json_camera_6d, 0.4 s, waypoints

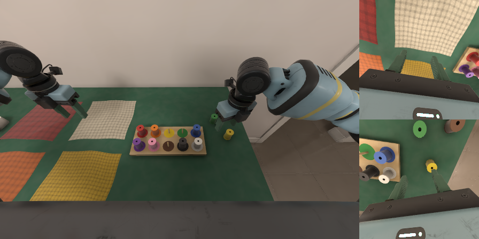R 177 22 459, -1 61 79, 93 -28 22, 59. L -400 -19 457, 0 62 79, 100 3 -1, 59. Base. Head 0 52. Camera 479, 0 -62 -79
{"right": {"position": [0.177, 0.022, 0.459], "rotation": [-0.361, -0.741, 0.566, 0.932, -0.283, 0.225], "gripper": 0.059}, "left": {"position": [-0.400, -0.019, 0.457], "rotation": [0.029, -0.787, 0.617, 1.000, 0.026, -0.014], "gripper": 0.059}, "base": [0.000, 0.000, 0.000], "head": [0.001, 0.906]}

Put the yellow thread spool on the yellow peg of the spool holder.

{"right": {"position": [0.217, 0.032, 0.489], "rotation": [-0.357, -0.742, 0.568, 0.934, -0.280, 0.220], "gripper": 0.059}, "left": {"position": [-0.400, -0.019, 0.457], "rotation": [0.029, -0.786, 0.617, 1.000, 0.026, -0.014], "gripper": 0.059}, "base": [0.000, 0.000, 0.000], "head": [0.010, 0.906]}
